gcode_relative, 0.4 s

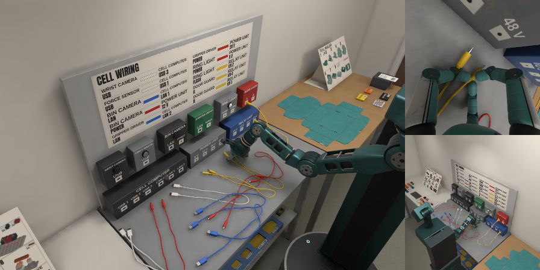R 144 -637 7, -24 -50 -83, -96 1 27, 12, tips 0 -13 135, 13 7 136, -13 7 137. Base. Camera 1056 6 976, -58 -55 -61, -69 72 1

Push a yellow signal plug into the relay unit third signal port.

G91 G1 X-0.1 Y0.2 Z-0.1 A-0.2 B0.3 C0.1 S5.3
M100 (thumb) 0.0 -1.2 -0.3
M100 (index) -4.5 -2.6 0.1
M100 (middle) 0.2 0.6 -0.3
